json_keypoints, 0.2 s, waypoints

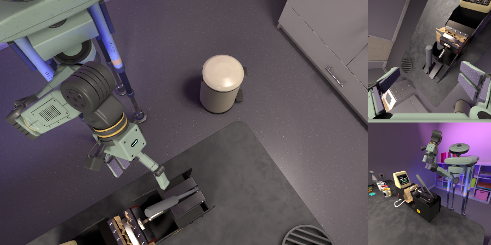R 771 0 389, 57 0 -82, -71 -49 -50, 120. Camera 920 19 1044, -30 18 -94, 52 85 0
{"arm": {"points": [702.2, 0.5, 486.9, 820.9, 35.0, 423.4, 721.1, -34.3, 353.7]}}

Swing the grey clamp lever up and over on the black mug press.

{"done": true}
